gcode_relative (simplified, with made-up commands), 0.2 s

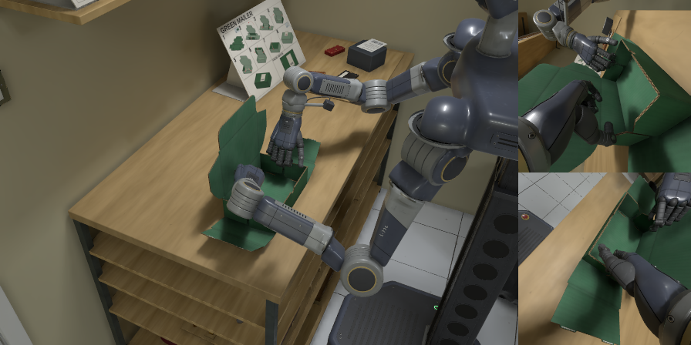R 470 -35 883, -1 -33 -94, 3 94 -33, 0, tips 64 95 80, 23 78 103, 5 83 110, -13 76 105, -32 69 91. L 523 187 894, 50 -26 -83, 0 95 -30, 29, tips 17 -16 107, 16 -77 107, 6 -44 74, -10 -40 66, -21 -39 59. Base. Camera 71 1046 1762, 33 -70 -64, -90 -43 0

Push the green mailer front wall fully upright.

T1 G91 G1 X0.6 Y0.9 Z-0.7
T1 M100 (index) -0.2 0.9 1.0
T2 G91 G1 X-8.3 Y5.8 Z24.8 A0.0 B0.0 C0.0 S30.2
